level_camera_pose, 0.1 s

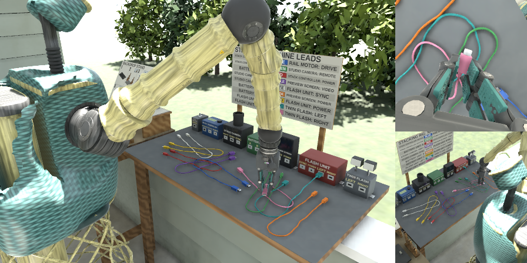R 247 666 1040, 0 100 0, -95 0 31, 17. Base. Camera 739, -1 38 92, 100 2 0
R562666510500600500405500531017 B500500500

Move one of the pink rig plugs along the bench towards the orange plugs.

R565671505500600500400500508000
